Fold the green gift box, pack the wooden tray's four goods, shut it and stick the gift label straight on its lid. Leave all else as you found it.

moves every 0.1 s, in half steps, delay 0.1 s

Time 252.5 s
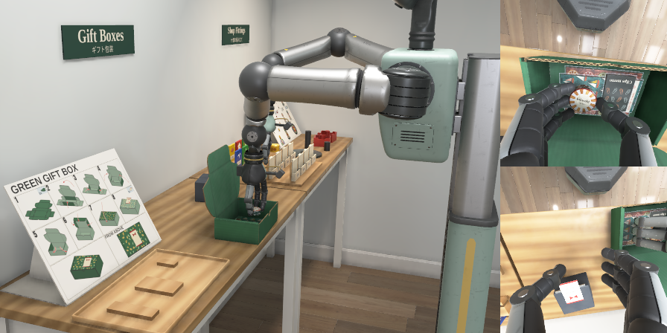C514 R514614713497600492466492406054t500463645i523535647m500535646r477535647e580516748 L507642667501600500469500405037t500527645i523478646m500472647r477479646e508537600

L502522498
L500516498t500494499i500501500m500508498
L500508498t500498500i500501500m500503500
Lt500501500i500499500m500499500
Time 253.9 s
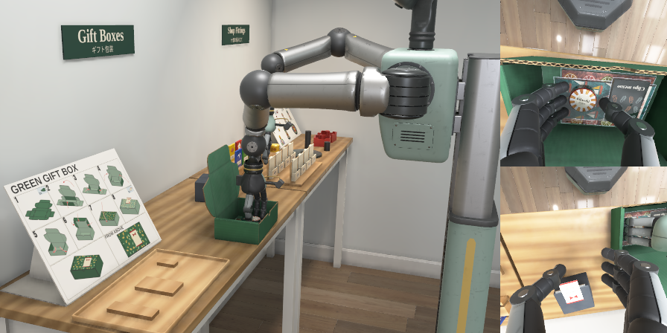C514 R514613713497600492466492406054t500463645i523535647m500535646r477535647e580516748 L506649667501600500469500405049t500533645i523469647m500467647r477469647e508542601

L502484498
L500470498
L500448498e498462498
R501496494500498500500 L500428496500502500500t500502500i500498500m500499500r500498500
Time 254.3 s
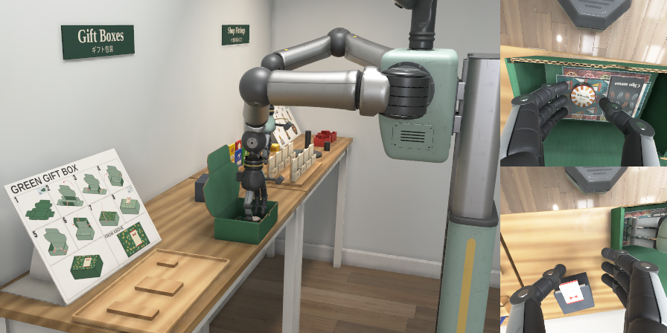C514 R514613713497600492466492406054t500463645i523535647m500535646r477535647e580516748 L506644667500600500469500405048t500533645i523468647m500468647r477468646e508540600

R492488477498484498500 L497412490500516496500t500504500i500496500m500497500r500496500
R486482457498468496500 L492404479501530494500
R479478446501462494500 L481406464501536492500
R475478446501460494500 L470412451499538490500
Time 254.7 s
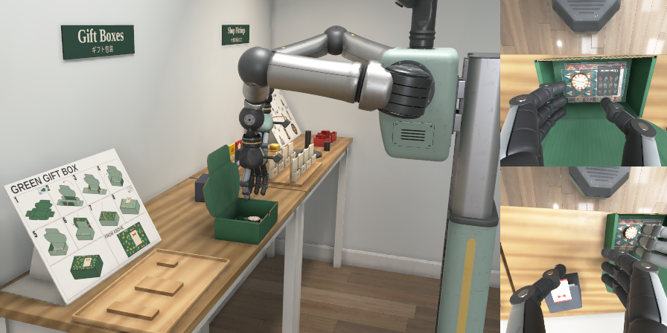C514 R512611707500600491481491402054t500463645i523535647m500535646r477535647e577515745 L505625664503600501455502411053t500536645i523465647m500465647r477465646e507527596

R472478449501460494500 L461426438499538490500
R470480455499462494500 L456436434501536492500
R464482459499462494500 L448448429501536492500e504456454
R459486464501462494500 L440458430501538492500e507464468
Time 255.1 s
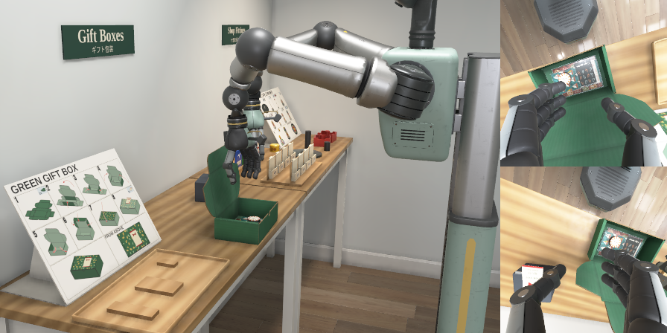C514 R505607697508599491510490401054t500463645i523535647m500535646r477535647e566511733 L496610651509600499432506427054t500537645i523465647m500465646r477465646e506516584

R452490472500460496500 L427466437501538492500
R448494479498462496500e448496411 L420476447501536492500
R457498490498468496500 L428488471499530494500
R468498499500476498500 L444496493498524496500
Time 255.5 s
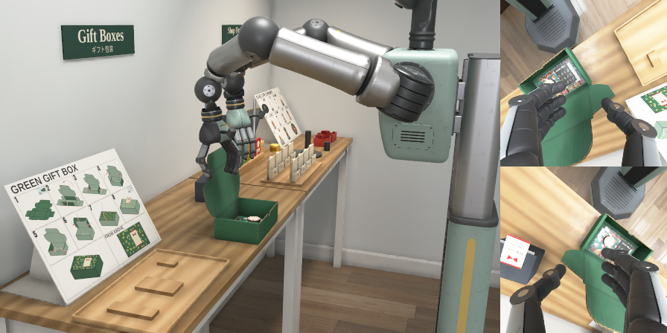C514 R494605692514599494538489408054t500463645i523535647m500535646r477535647e556510717 L479604639515599497416511447054t500537645i523465647m500465646r477465646e507510579

R486500503500488498500 L472498503
R500500502500496500500 L494498503500504502500
hold
hold
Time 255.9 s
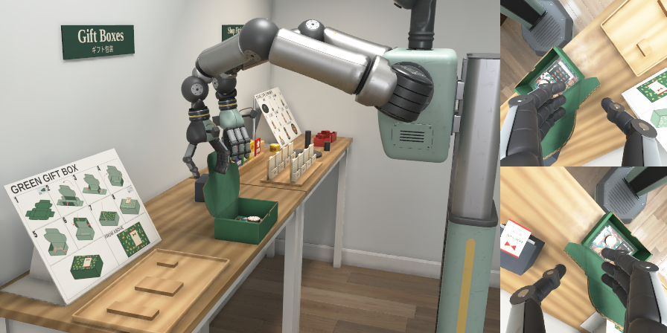C514 R491606692516599495545488412054t500463645i523535647m500535646r477535647e552510709 L473604639516599495412512455054t500537645i523465647m500465646r477465646e508510586

hold
hold
hold
L504500500
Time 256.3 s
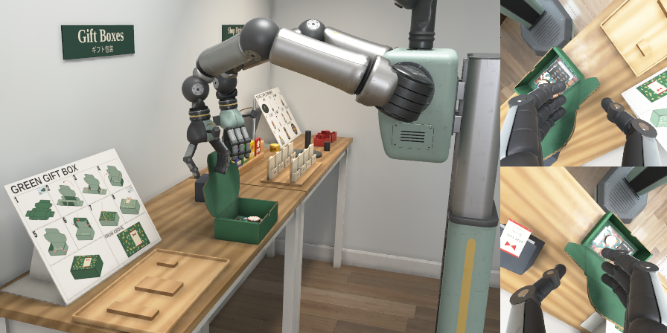C514 R491606692516599495545488412054t500463645i523535647m500535646r477535647e552510709 L473604639516599495412512455054t500537645i523465647m500465646r477465646e508510585

hold
hold
hold
R502520500502508498500 L504522504498492498500
R502542502502516496500 L505544507496484498500
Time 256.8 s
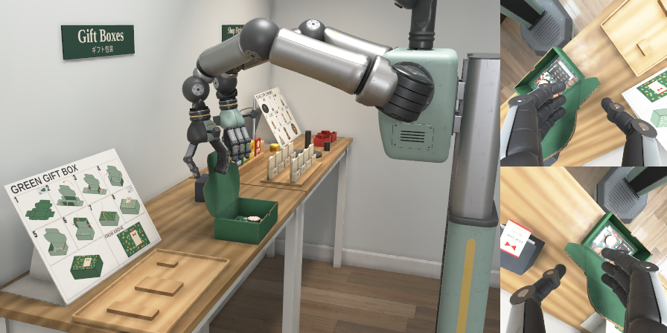C514 R491606692516599495545488412054t500463645i523535647m500535646r477535647e552510709 L474604639515599495412511455054t500537645i523465647m500465646r477465646e508510586

R504550500502520496500 L507548507496480500500
R504540496504522500500 L508538505496478502500
R507520493504524500500 L510522501496476502500
R509504493504526498500 L512504501496474502500
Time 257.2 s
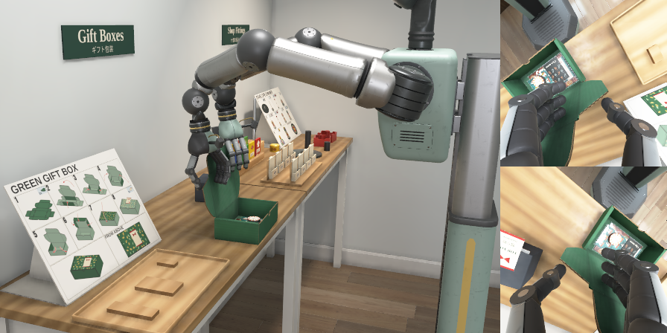C514 R491615692517598495532490406054t500463645i523535647m500535646r477535647e550517710 L474613641517598494419511442054t500537645i523465647m500465646r477465646e506517588

R513496491506538499500 L516496499494464503500e500502500
R517496487508548499500e501502506 L520496500492452503500e502492498
R518496484508552499500e502496502 L524496504492446503500
R516494479506552499500i500498500m500498500r500498500e501502506 L525496508494448501500i500502500m500502500r500502500e498504496
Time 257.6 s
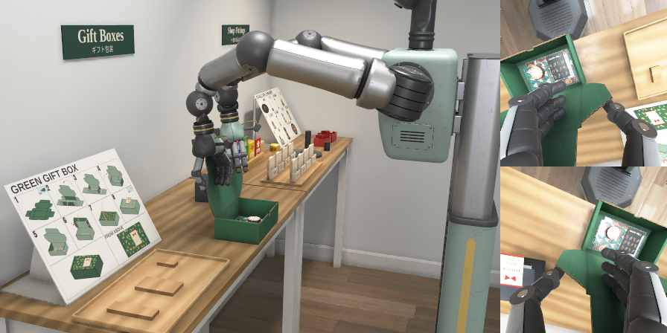C514 R493615690517598495505494400055t500462645i523535647m500535646r477535647e550518712 L477614641517598494437506422055t500537645i523465647m500465646r477464646e506517586

R516492477492542499500t500503500e511510531 L525494508506458497500t500497499i500501500m500501500r500501500e493508469
R514492479478530504500t500510498i500495499m500495499r500496499 L525490510521470492500t500490499i500505500m500504500r500503500e485516438
R512490479471520507500t500520496i500491499m500491499r500492499 L525492512527480488500t500481496i500509499m500508499r500507499e486522428
R510490477471512509500t500527493i500488498m500488498r500488498 L523492514529486489500t500473493i500513498m500513498r500512498
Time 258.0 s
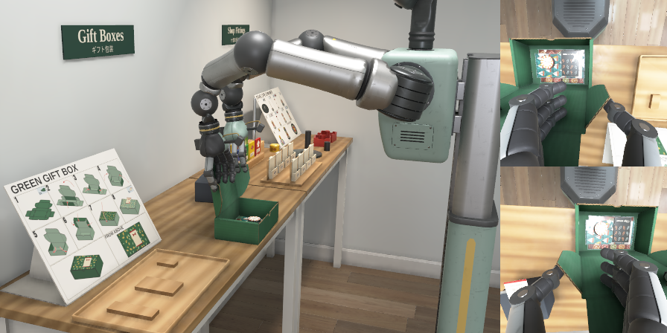C514 R496614685514598486474490404052t500463645i523533646m500533646r477533646e554519719 L482613643519598504464510407053t500537645i523466647m500466647r477467646e504518578

R504492478473506510500i500490498 L517492516527492490500t500476493m500511498
R500494482475504508500t500520494i500488498m500489498r500489498 L511494515523496492500t500480494i500511498m500512498r500511498
R495498484481504506500t500512497i500491499m500491499r500491499 L507498515519496494500t500488497i500509499m500509499r500509499
R493500485486504505500t500507499 L503500516514498495500t500497501i500505500m500505500r500505500
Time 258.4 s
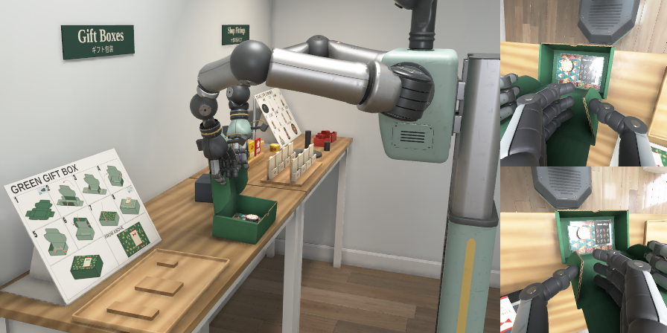C514 R496613681506594466469469410019t500484640i523521644m500521644r477521645e561523731 L485611647526594524473531409018t500515640i523479645m500479645r477478644e503523565

R497498490t500485507i500505503m500505503r500505503 L501500510508498499500t500515506i500495502m500495502r500496502
R500498498498498500500t500481508 L502498502502502500500t500520507
R511500509508484503500t500479506r500507502 L503498484495516506500t500515505m500494502r500495502
R520500520516466505500t500485503 L505500470491532513500t500505502
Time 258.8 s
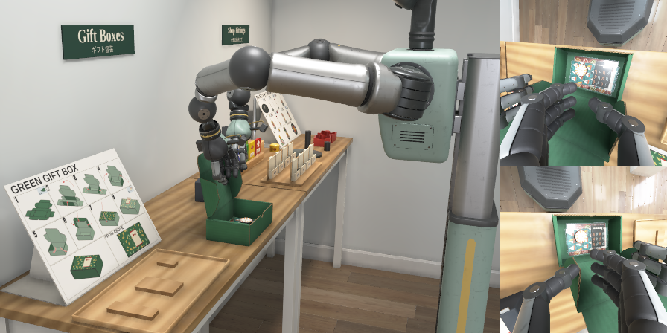C514 R495613679504591460469463412022t500480644i523520646m500520646r477520646e562526733 L485611649527591530474537411023t500520644i523479646m500480646r477479645e502525563

R524500528519450508500m500501500r500501500 L503500464490550519500
R519498530521440510500t500502500i500499500m500498500r500498500 L497498464490560519500t500497499i500501500m500501500r500501500
R509482533519436508500t500508498i500498500 L487480465490566517500t500496499i500501500e514446549
R503462536516434505500t500514496i500495499m500495499r500496499 L479462470491566513500t500493498i500502500m500503500r500503500
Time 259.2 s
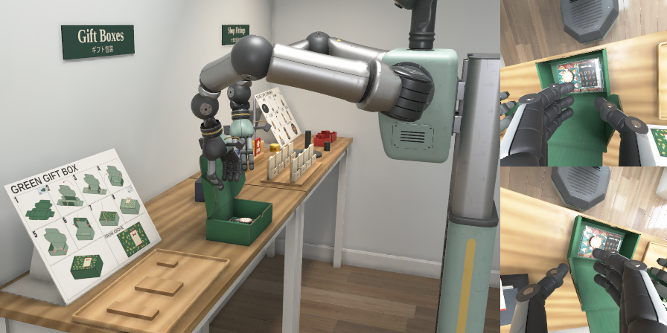C514 R499613685510596474504474403038t500467647i523522647m500523647r477523647e560519728 L485612642523596515441526424030t500525645i523477646m500478647r477477646e504518567

R501454536505430507500t500506499i500499500m500499500r500499500e494444459 L478454472499570510500t500499500i500499500m500501500r500499500
R503460534497426508500t500504500i500501500 L483460470506574505500t500497499i500501500m500502500r500501500
R501472538495424508500 L479470468508574501500t500501500m500499500
R494484540493424505500t500501500m500501500e490492475 L471482469508574501500e506492521
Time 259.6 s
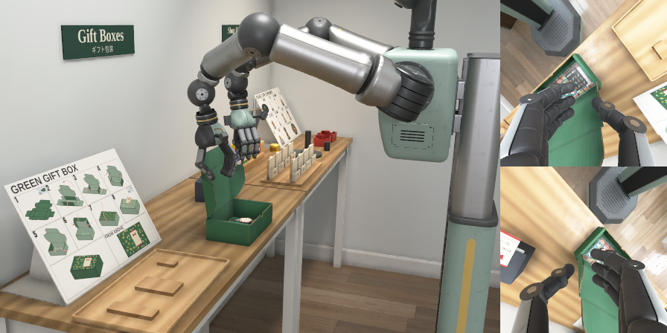C514 R499605693515598486553480418025t500477645i523520647m500520647r477520647e559507721 L480604635520598503409520464025t500522644i523478646m500479647r477478646e508506573

R486498541493424505500e482508474 L464498475510576501500m500499500e498512524
R480514538493426505500e476520474 L464516481510576501500e495520530
R479528528493424507500e474530476 L467528487510576503500e493526534
R484538519493424507500e474538478 L474536494510576503500e491534533
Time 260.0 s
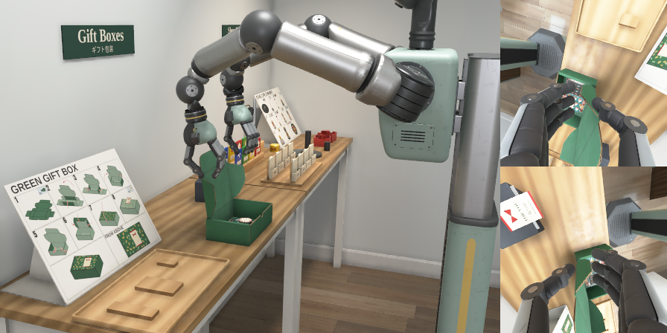C514 R496605702517598489589480460025t500478645i523521647m500521647r477521647e557507717 L473603630520598498404520520026t500522644i523479646m500479647r477479646e508506577

R487542507495424508500e476540480 L486542501508576503500e491538531
R492540497495430506500e478538482 L497542508508570503500e494536528
R498526496498456504500 L501526506506544501500e496524518
L502506502502516500500e499512512
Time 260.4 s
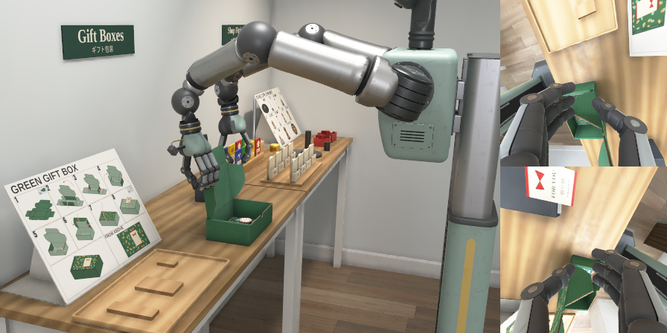C514 R493614704517598494598484515025t500478645i523521647m500521647r477521647e553514714 L468612630517598494429516569026t500522644i523479646m500479647r477479646e506513582

R504498498500498502500
L504498498
R502500496 L500500498500500502500
R493502483502504504500 L487502493501504506500
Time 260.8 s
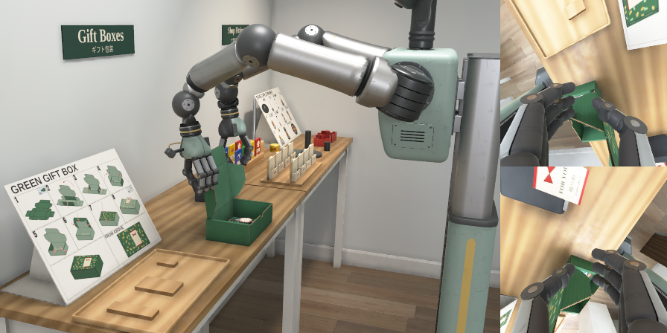C514 R493615704517598495596485522025t500478645i523521647m500521647r477521647e552514714 L468613630517598494434516574026t500522644i523479646m500479647r477479646e506514583

R487504469503508510500 L475506488503508508500
R487506467 L482506498503506506500e496518502
R490506473 L499506516e497524516
R493502469 L513502529e500518524
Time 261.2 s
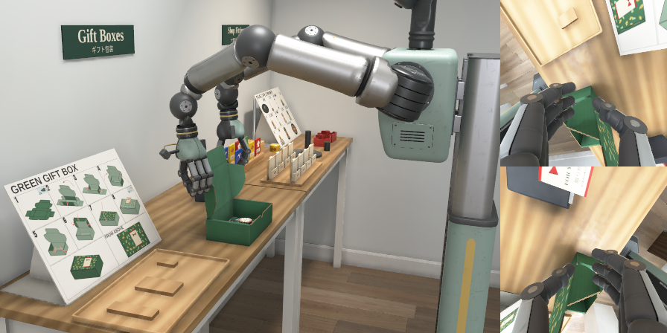C514 R490616699512599496598489518025t500478645i523521647m500521647r477521647e552515714 L464614629512599495437512577026t500522644i523479646m500479647r477479646e506515581

R496498459500502500500 L525498538500498502500
R498498456500506500500 L529496539500494502500
R498498456502514500500t500502500i500498500m500498500r500498500 L527496535498486502500m500502500r500501500
R497498466504532500500t500503499r500497499 L520498528496470502500m500501500r500501500
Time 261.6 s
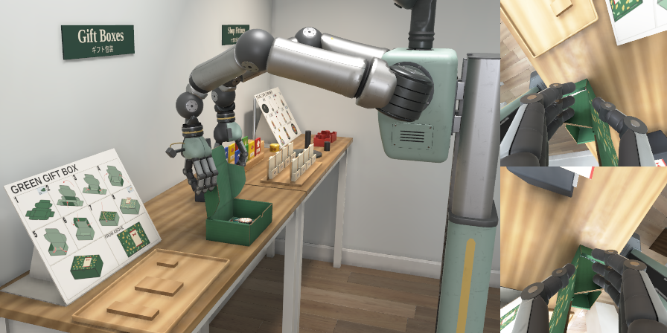C514 R488616691512599495598489516025t500478645i523521647m500521647r477522647e550516709 L468615637511599496435511575026t500522644i523479646m500479647r477479647e506516585

R498498476504546498500t500507498i500496499m500496499r500495499 L514500523496454502500t500495499i500502500m500503499r500503499
R498498482504554498500t500514495i500493498m500493498r500491498 L509500517494446501500t500487496i500506499m500506498r500508498
R495498486506554499500t500514494i500493497m500493497r500491497 L505498514494446501500t500485495i500507498m500508498r500509497
R495500491506546499500t500518492i500491497m500491497r500488496 L501498512496454504500t500483492i500509497m500509497r500511496
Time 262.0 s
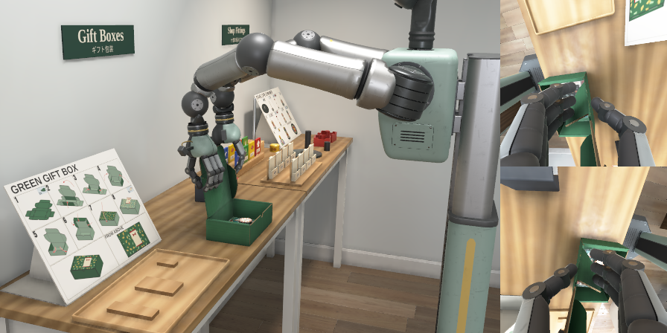C514 R487616685512599496598488485016t500483644i523517646m500517646r477519647e548519707 L471615642512599495416513552019t500518644i523481646m500482646r477480646e506519588

R495498493504534498500t500515492i500493497m500493497r500488495 L499498508496464502500t500485492i500508497m500508497r500511496e504508520
R498498496502520498500t500511496i500493499m500494499r500487496 L502498504498480500500t500489495i500508498m500507498r500512496e504502518
R500498500t500503500i500498501r500491498 L500498502t500496500i500503500r500509498
Rt500506499i500498500m500495499r500489497 L502498500t500494499i500502500m500505499r500511498
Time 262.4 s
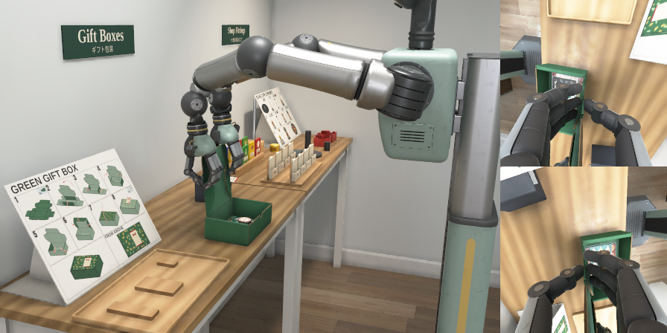C514 R485616684512599496591487460000t500493640i523508643m500511644r477515645e547521704 L470615644512599495405513528000t500507639i523490643m500489643r477485644e506520590

Rt500509497i500498500m500494498r500488496 Lt500491497i500502500m500506498r500512497
Rt500511494i500497498m500493497r500488495 Lt500489495i500503499r500512496
Rt500512495i500496499m500492497r500486495 Lt500487494i500505499m500508497r500514495
R504498498500498502500t500508497i500498500m500494498r500490497 L504496498500502500500t500490496i500503499m500506498r500511496
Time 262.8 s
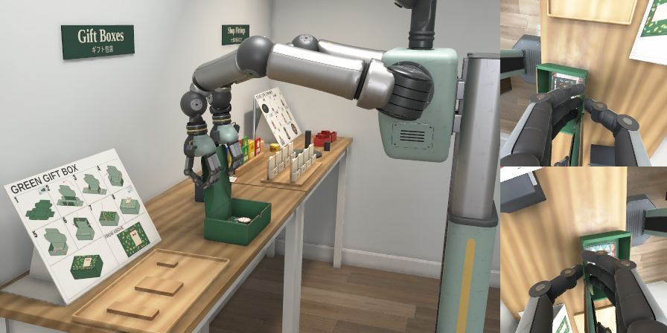C514 R485617684512599496590487459000t500493641i523505643m500510644r477514646e547521704 L470615644512599495405513528000t500508641i523494643m500490644r477486646e506520591

R508494499498488502500t500502499i500501500m500498499r500496499 L508494497502512500500t500497499i500499500m500502499r500504499
R514490499496476502500t500499500i500502501m500500499r500500499 L512490495504522500500t500501500m500501500r500501500
R516492501496466502500i500503501m500501500r500501500 L513492491504532498500i500497501m500500499r500499500
R516496505496458502500t500501500i500501501m500499500r500500499 L509494487504542498500m500501500r500501500
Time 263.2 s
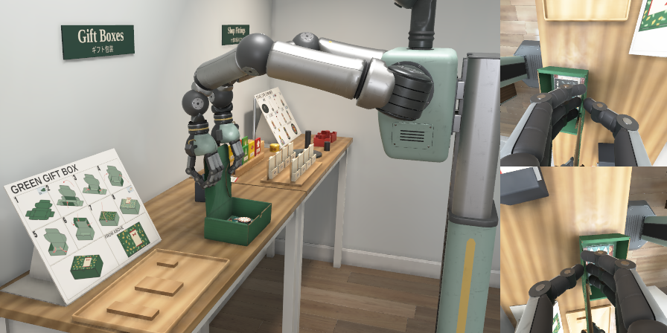C514 R486616684512599495595487472001t500492642i523505643m500511644r477514646e547520706 L471614643512599496409513539001t500508641i523494642m500489645r477486646e506519589

R513496511496456502500t500501500i500501500m500499500r500499500 L506496482506544499500m500501499r500501499
R513496513496456502500t500500499i500502500m500501500r500500499 L502498482506544499500t500500499i500498500m500500499r500500499
R513498513496460502500t500496499i500506500m500505500r500504500 L500498480504540498500t500504499i500494500m500495499r500496499
R511498515496468502500t500496500i500504501m500502500r500501500 L500496482504532498500t500503500i500496501m500497500r500499499
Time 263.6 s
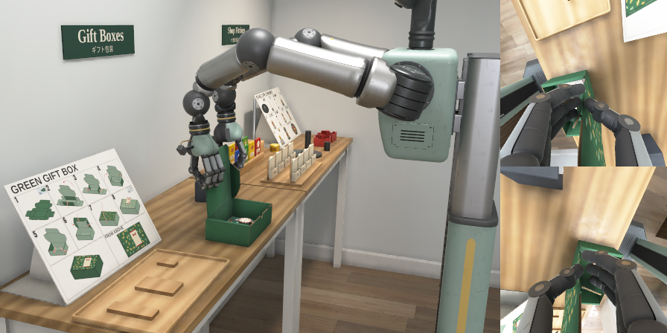C514 R489615686512599496599488504002t500491642i523507643m500511645r477516646e549517708 L472614640512599496427512567004t500510642i523492643m500489644r477483646e506516586

R511498515498480502500t500493502i500507502m500505501r500504501 L500498482502520498500t500506501i500494502m500495501r500496500
R509496513t500489503i500511503m500509502r500506501 L499496486500510500500t500512502i500490502m500492502r500493500
R505478509500502500500t500486503i500514502m500513502r500510501 L497478494500500500500t500519503i500486502m500488502r500488500
R500458504500508500500t500484502i500515501m500514501r500512500 L496456500500492500500t500518503i500484502m500486502r500488500
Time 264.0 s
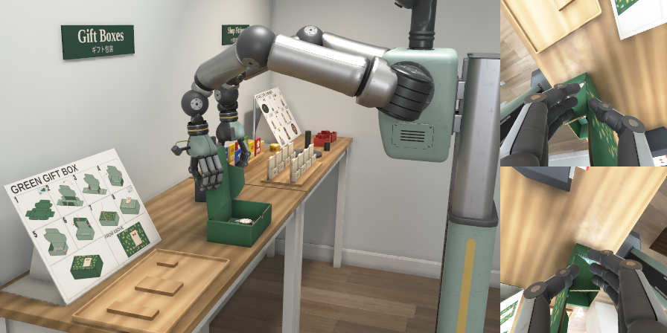C514 R490615689512599496598489517018t500483643i523517646m500518646r477521647e551515711 L471613637512599495436511576019t500519643i523484645m500482645r477477646e506514583

R495448493502516500500t500486501i500513501m500512501r500511500 L499446508498482502500i500487501m500488501
R493450487502522498500m500507500r500506499 L505450514498478502500t500506501i500492501r500497501
R497468490502516498500t500494500r500502500 L505468512498484500500r500499500
R500488496i500502500
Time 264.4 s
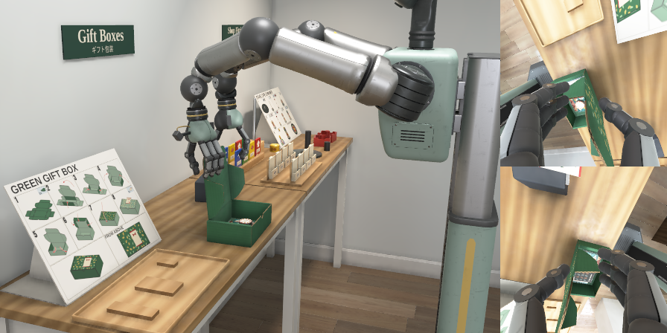C514 R488604688512599496599489505044t500469645i523531647m500531647r477532646e551511709 L470603639512599496427511568046t500533645i523470646m500469646r477468647e508510584

Li500499500
Li500499500
R510500503498500502500t500501500i500498500m500498500r500498500 L504498500500498502500t500498500i500502500m500501500r500501500
R539506512493506505500t500505500i500494500m500495500r500495500 L507492511500492502500t500494500i500505500m500505500r500505500
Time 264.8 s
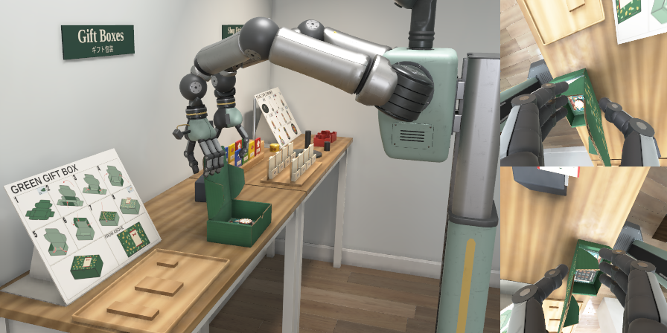C514 R488604688512599496599488504047t500467645i523532647m500532647r477532647e551510708 L470603639512599495426512567047t500533645i523469646m500468646r477468646e508510585

R571514518489512509500t500509500i500491500m500491500r500492500 L510488525500488502500t500491500i500509500m500508500r500508500
R583528510485514513500t500511500i500489500m500489500r500489500e566514616 L511486535498484502500t500489500i500511500m500511500r500511500
R581540491485514513500t500503500i500498500m500498500r500498500 L511486535498482502500t500488500i500512500m500512500r500511500
R567546470485514513500t500511497i500494498m500494498r500494498 L511488531500484502500t500494500i500505500m500510500r500510500
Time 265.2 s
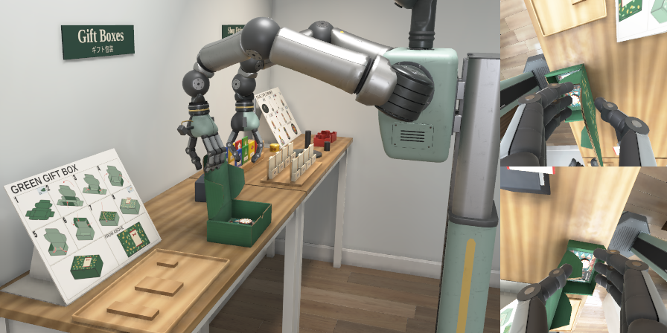C514 R502609689504599487600496496030t500475645i523522647m500523647r477523647e562511728 L471600645511599496420512559030t500524645i523478647m500477646r477476646e509510589

R556554457485516511500t500501500i500497500m500498500r500498500 L510490525500484502500t500494500i500505500m500505500r500504500e511496531
R547560450485516511500i500499500m500499500r500499500 L510490525500484502500t500499500i500501500m500501500e515490535
R541562451485514513500t500507498i500496499m500496499r500496499 L510488527500484504500t500495498i500503499m500501499r500501499
R532564453485514513500t500499501i500499500m500500501r500499500 L509488531500482504500t500498500i500501500m500501500r500501500
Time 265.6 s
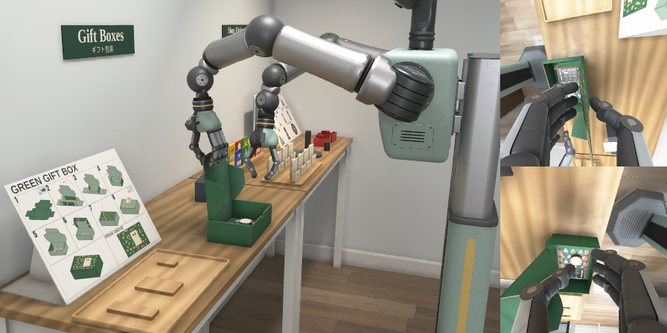C514 R513621680493597476599504484025t500478644i523520646m500521646r477521646e571521741 L473598651510599496413511548017t500518645i523483647m500484646r477482646e511508594

R526568452485514511500t500501500m500499500 L511490531500482502500t500498499r500500501
R518572451485514511500t500506498i500496499m500497499r500496499 L511490531500484502500t500495499i500502500m500502500r500502500e515500539
R510572455487514513500t500499500i500501500m500499500r500501500 L510492527498484502500t500491497i500505499m500505499r500505499e519496538
R505560464489512511500t500505499i500498500m500497500r500498500 L510492521500486502500t500501501i500499500m500499500r500501500
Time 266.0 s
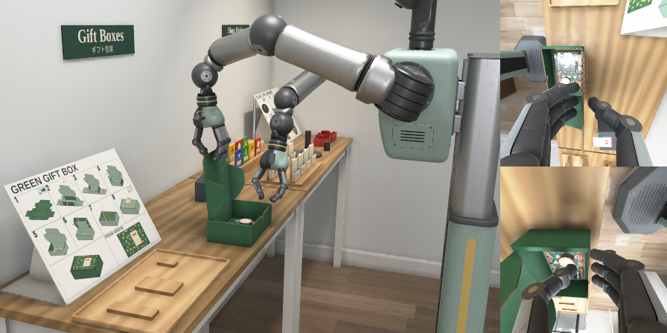C514 R518637670482593467596509473018t500482643i523517646m500518646r477518646e573534746 L475596659509600497407509537012t500515644i523485646m500485646r477484646e514508600

R502544474491508507500t500497502i500501501m500501501r500501501 L509494515500490502500t500502501i500501500m500500501r500501500
R499524486495504506500t500501502i500497501m500497501r500497501 L505496507t500500502i500503501m500503501r500503501
Rt500502502i500496501m500496501r500496501 Lt500497501r500504500
Ri500495500m500495500 Li500505500m500506499r500505500
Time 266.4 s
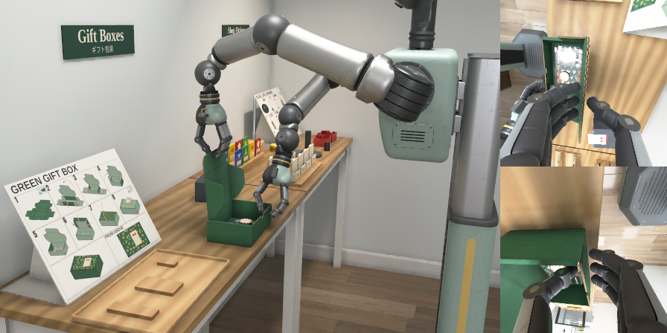C514 R518645665475590464593513467018t500482645i523517647m500517647r477518647e574544746 L476596662508600497405509531009t500514645i523487647m500487647r477486647e515508604

Rt500505500i500494500m500494500r500495500 Lt500495500i500506500m500506500r500505500
Rt500506500i500494500m500494500r500494500 Lt500495500i500506500m500505500r500505500
Rt500506500i500495500m500495500r500494500 Lt500495500i500505500m500505500r500505500
Rt500506500i500499500m500494500r500494500 Lt500496498i500503499m500503499r500502499
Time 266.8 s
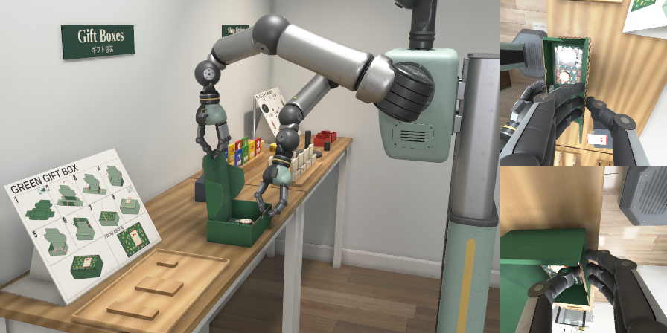C514 R518645665475590464594513467006t500487645i523511647m500511647r477512647e574544746 L476596662508600497405509531000t500510646i523492647m500492647r477492647e515508604

Rt500506499i500500499m500494499r500494499 Lt500486493i500507496m500507496r500506497
Rt500502499i500497499m500498499r500498499 Lt500478487i500512494m500511494r500510495
Rt500510495i500493497m500494497r500495497 Lt500476485i500513493m500513493r500511494
Rt500519489i500488495m500490494r500491495 Lt500476486i500514494m500513494r500512495
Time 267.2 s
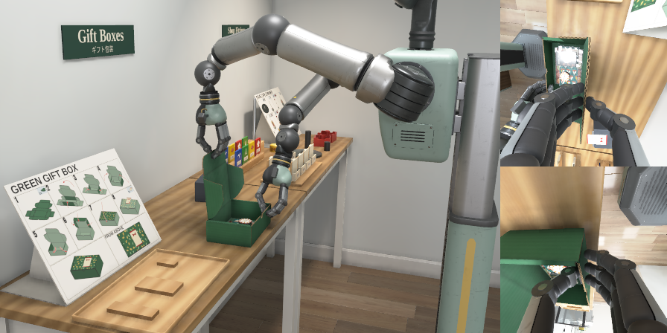C514 R518645665475590464594513467001t500490645i523509647m500508647r477508647e574544746 L476596662508600497405509531000t500509645i523493647m500493646r477493646e515508604

Rt500524486i500487494m500487493r500488494
Rr500489495 L504500496503500510500
Rt500522487m500488495 L509502495508500523500
L517502489513500537500
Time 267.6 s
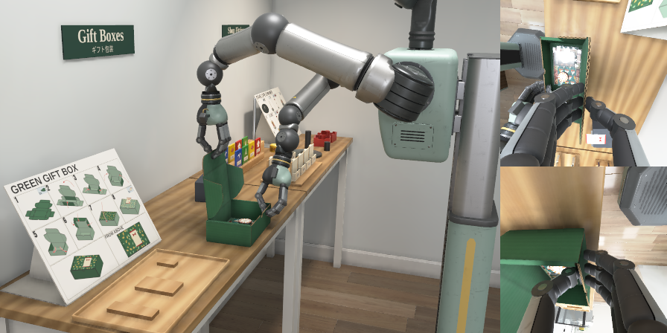C514 R518645665475590464594513467000t500492644i523508646m500507646r477506646e574544746 L476596662503600498405503531000t500508644i523493647m500493646r477493646e515507601

L525502488516500550500
L529502489517500554500
L537506487519500556500
L543508486519500556500
